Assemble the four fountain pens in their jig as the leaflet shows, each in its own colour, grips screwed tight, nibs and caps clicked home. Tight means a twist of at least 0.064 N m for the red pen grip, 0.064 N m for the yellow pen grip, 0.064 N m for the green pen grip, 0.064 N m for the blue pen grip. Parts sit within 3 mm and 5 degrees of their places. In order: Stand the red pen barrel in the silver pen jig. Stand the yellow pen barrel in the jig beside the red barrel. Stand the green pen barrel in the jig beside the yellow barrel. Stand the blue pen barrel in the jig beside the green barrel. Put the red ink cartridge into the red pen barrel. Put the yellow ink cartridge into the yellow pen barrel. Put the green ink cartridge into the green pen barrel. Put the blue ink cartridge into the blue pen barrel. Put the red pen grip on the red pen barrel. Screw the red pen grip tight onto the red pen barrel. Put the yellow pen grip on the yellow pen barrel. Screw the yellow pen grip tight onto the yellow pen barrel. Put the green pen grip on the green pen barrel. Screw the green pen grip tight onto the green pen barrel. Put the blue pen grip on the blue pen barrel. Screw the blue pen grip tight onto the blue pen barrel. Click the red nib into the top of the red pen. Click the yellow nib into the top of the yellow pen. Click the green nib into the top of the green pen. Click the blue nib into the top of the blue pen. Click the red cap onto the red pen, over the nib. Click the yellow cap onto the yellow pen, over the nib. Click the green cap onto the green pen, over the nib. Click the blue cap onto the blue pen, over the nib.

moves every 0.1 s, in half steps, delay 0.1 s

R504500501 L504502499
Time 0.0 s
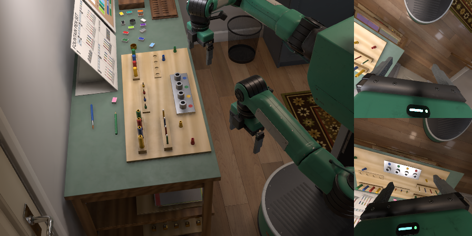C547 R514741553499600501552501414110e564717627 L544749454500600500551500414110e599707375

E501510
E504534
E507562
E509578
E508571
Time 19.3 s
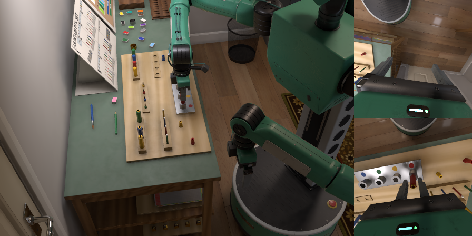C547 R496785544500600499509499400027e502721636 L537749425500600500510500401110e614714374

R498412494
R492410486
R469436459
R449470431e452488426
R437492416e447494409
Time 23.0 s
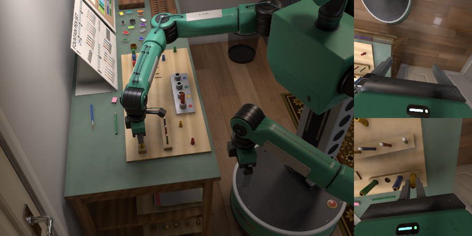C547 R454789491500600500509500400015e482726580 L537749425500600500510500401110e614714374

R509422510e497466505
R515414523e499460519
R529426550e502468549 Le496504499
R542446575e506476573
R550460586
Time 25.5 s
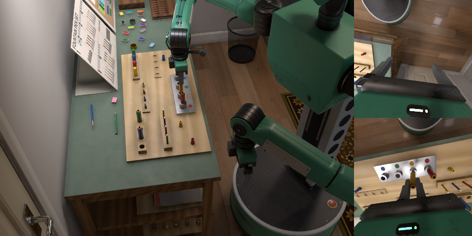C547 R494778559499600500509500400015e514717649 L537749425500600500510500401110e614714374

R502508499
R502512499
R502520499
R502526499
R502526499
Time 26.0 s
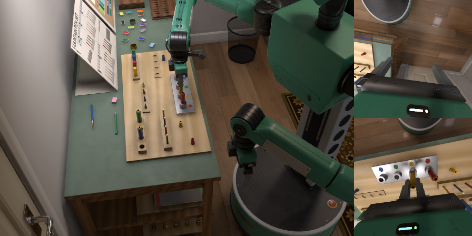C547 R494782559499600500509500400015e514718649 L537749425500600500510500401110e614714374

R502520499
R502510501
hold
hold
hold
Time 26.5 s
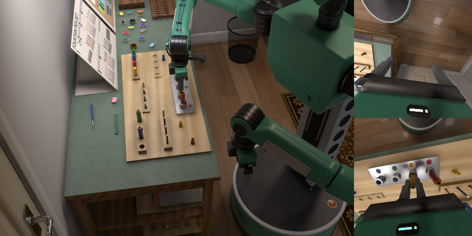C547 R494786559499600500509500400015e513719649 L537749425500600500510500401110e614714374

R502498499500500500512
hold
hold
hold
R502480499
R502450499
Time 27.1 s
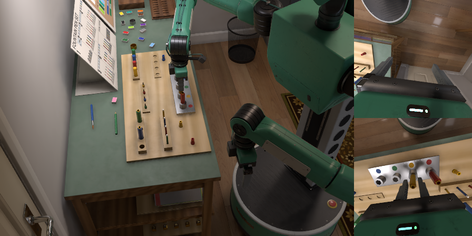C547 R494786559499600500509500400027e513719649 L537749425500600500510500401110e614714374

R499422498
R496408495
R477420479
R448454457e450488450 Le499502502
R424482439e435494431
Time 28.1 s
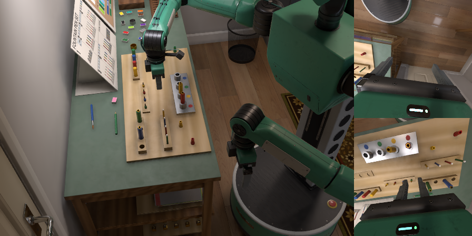C547 R470767540500600500509500400027e497716629 L537749425500600500510500401110e614715374

R422520437
R432538445
R451554460
R478562481
R495552497
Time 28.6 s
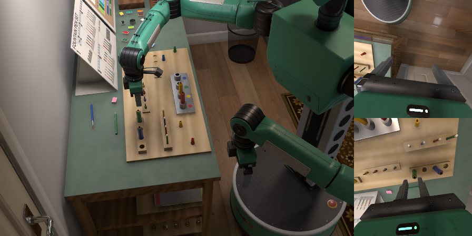C547 R451774525500600500509500400027e488719611 L537749425500600500510500401110e614713374

hold
R502506501
hold
hold
hold
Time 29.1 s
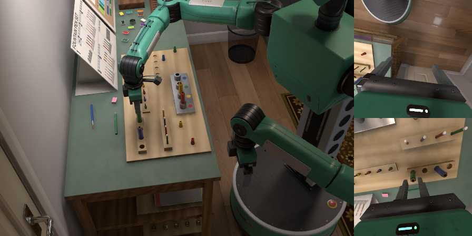C547 R451781525499600500509500400027e488722610 L537749425500600500510500401110e614713374

R502520501e499502496
R502540501
R502538499
R500524500
hold
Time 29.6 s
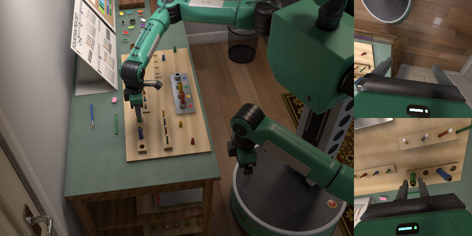C547 R451788525500600500509500400027e488723609 L537749425500600500510500401110e614713374

R502502501
hold
hold
R502498501500500500482
hold
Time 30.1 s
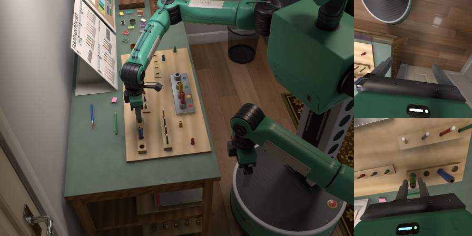C547 R450789525499600500509500400026e488724609 L537749425500600500510500401110e614713374

hold
hold
R502482499
R502456499
R509434508
R521424523
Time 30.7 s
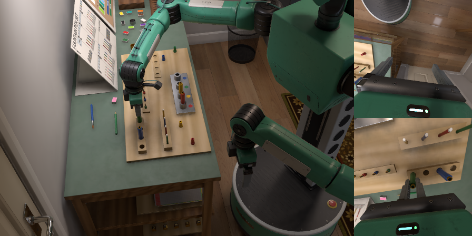C547 R450786525499600500509500400015e488723610 L537749425500600500510500401110e614713374

R540436545
R559462566e530482568
R569480580e540484580
R572488583
R574488583
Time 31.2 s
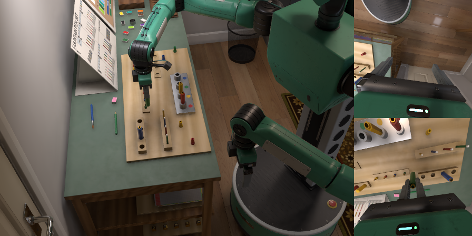C547 R462773538499600499509500400015e495717625 L537749425500600500510500401110e614713374

R574488585
R574490585
R572490583
R572494583
R571502582
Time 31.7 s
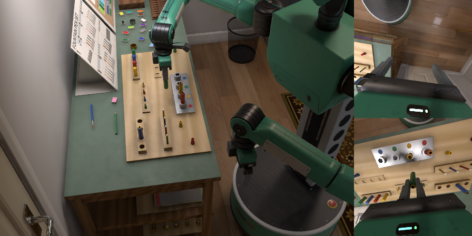C547 R480770560499600499509500400015e512717647 L537749425500600500510500401110e614714374

R560520566
R536544538
R515544515
R505524503
hold
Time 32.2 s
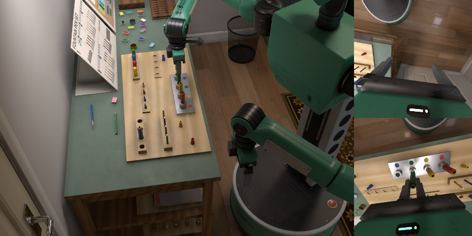C547 R492777574499600500509500400015e527716659 L537749425500600500510500401110e614714374

R504498501
hold
hold
R502502499
R502506499
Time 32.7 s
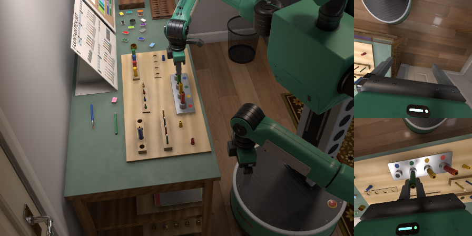C547 R492778574499600500509500400015e527716660 L537749425500600500510500401110e614714374

R502510499501500502500
R502512499
R502520499
R502526499
R502526499
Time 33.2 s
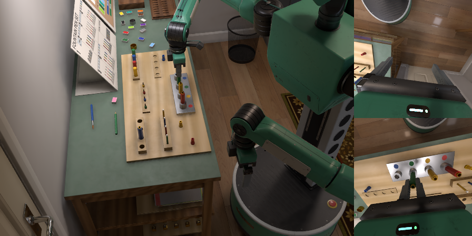C547 R492781574498600500509500400016e527717659 L537749425500600500510500401110e614714374

R502520499
hold
hold
R502500499
hold
R502500499500500500512
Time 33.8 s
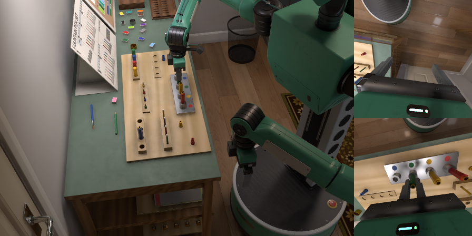C547 R492786574498600500509500400015e526717659 L537749425500600500510500401110e614714374

hold
hold
hold
R504492499
R504464501
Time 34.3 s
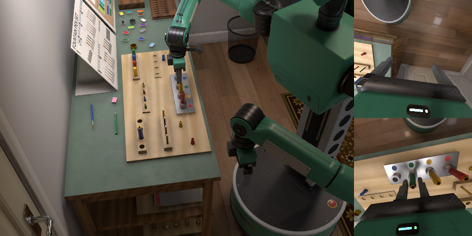C547 R492786574499600500509500400027e526717659 L537749425500600500510500401110e614714374

R502432499
R498412494
R493408481
R476436451
R458470420e409498430
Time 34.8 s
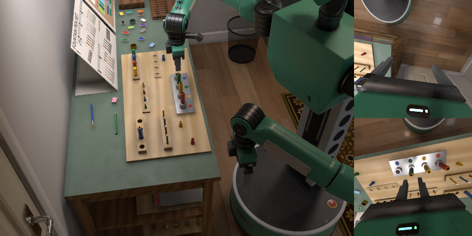C547 R491768571498600500509500400027e526716659 L538749425500600500510500401110e614714374

R448492405e401496416
R447496403e408498410
R451498402e417502405
R452500404500500500500e427502404
R449502402e433500403
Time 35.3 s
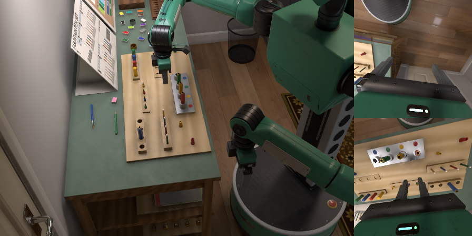C547 R477766546499600500509500400027e503716638 L537749425500600500510500401110e614714374

R449506402
R449506402
R449508402
R449508402
R450510406e467500399
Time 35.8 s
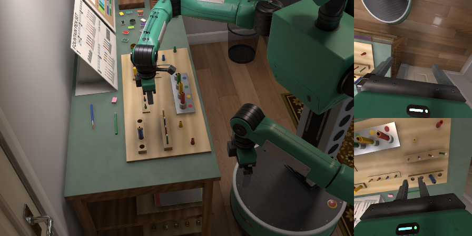C547 R463768520500600501509501400027e488717612 L537749425500600500510500401110e614713374

R452522414
R460538426
R477556455
R492562486
R499544502498500501500
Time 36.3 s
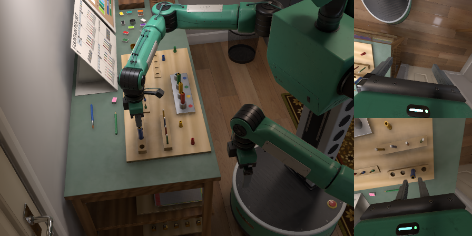C547 R453778502500600501509501400027e483719590 L537749425500600500510500401110e614714374

hold
hold
hold
R502522501e501502496 Le498494501
R502542501
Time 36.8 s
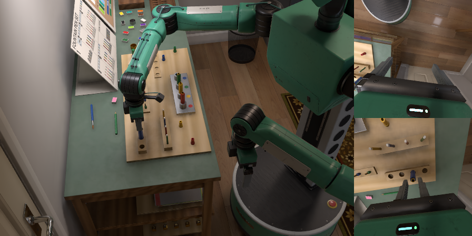C547 R453782502500600500509500400027e483722590 L538749425500600500510500401110e614714374

R502540501
R502526501
R502508499
hold
hold
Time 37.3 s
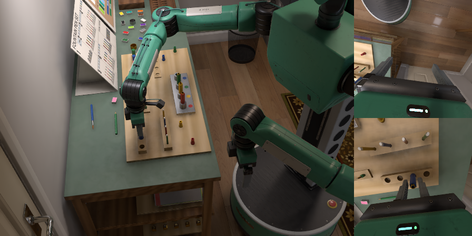C547 R453789502500600500509500400027e483725590 L537749425500600500510500401110e614713374

R502498501498500501482
hold
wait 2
R502494499
R502470499
R503444503
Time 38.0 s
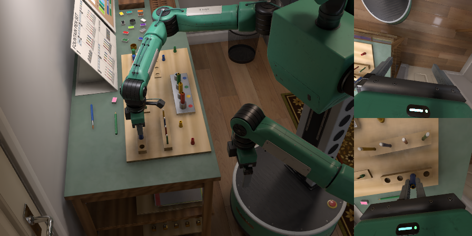C547 R453789502500600499509499400015e483725590 L537749425500600500510500401110e614713374

R509428518
R517430539
R529452565e511476559
R539476585
R543488598502500499500
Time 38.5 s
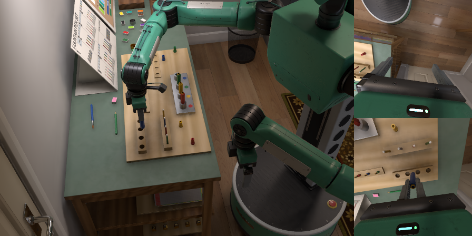C547 R456774509499600499509499400015e484718599 L538749425500600500510500401110e614713374

R543492600
R545492597
R544492596
R545492598
R544492596
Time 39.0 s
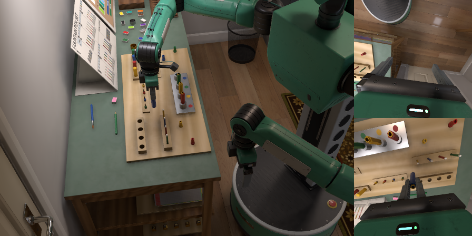C547 R467772535499600500510500400015e494717624 L537749425500600500510500401110e614713374

R544490596
R544490596
R545492597
R544494596
R542496594
